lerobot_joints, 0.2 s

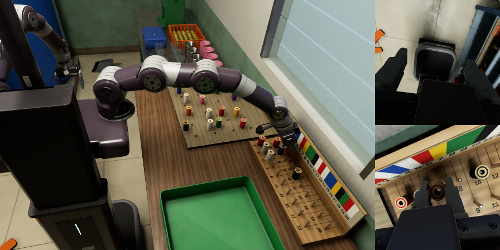R joints 107 68 8 43 5 32 -9, -130 -836 118, -10 -48 -87, -98 21 0, 25. L joints -17 55 9 81 0 36 17, 514 51 55, 0 0 -100, 0 -100 0, 94. Torso joints 772. Base. Camera -704 -254 862, 70 -19 -68, -22 -97 5
{"right_j1.pos": 107.3, "right_j2.pos": 67.7, "right_j3.pos": 8.2, "right_j4.pos": 42.7, "right_j5.pos": 5.1, "right_j6.pos": 32.0, "right_j7.pos": -9.1, "right_grip.pos": 27, "left_j1.pos": -16.8, "left_j2.pos": 54.9, "left_j3.pos": 8.7, "left_j4.pos": 80.6, "left_j5.pos": 0.0, "left_j6.pos": 35.8, "left_j7.pos": 16.7, "left_grip.pos": 100, "t1.pos": 772.5, "forward.pos": 0.0, "left.pos": 0.0, "turn_left.pos": 0.0}

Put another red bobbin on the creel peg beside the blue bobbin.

{"right_j1.pos": 107.3, "right_j2.pos": 68.5, "right_j3.pos": 8.4, "right_j4.pos": 42.4, "right_j5.pos": 5.2, "right_j6.pos": 31.2, "right_j7.pos": -9.2, "right_grip.pos": 22, "left_j1.pos": -16.8, "left_j2.pos": 54.9, "left_j3.pos": 8.7, "left_j4.pos": 80.6, "left_j5.pos": 0.1, "left_j6.pos": 35.8, "left_j7.pos": 16.7, "left_grip.pos": 100, "t1.pos": 772.5, "forward.pos": 0.0, "left.pos": 0.0, "turn_left.pos": 0.0}
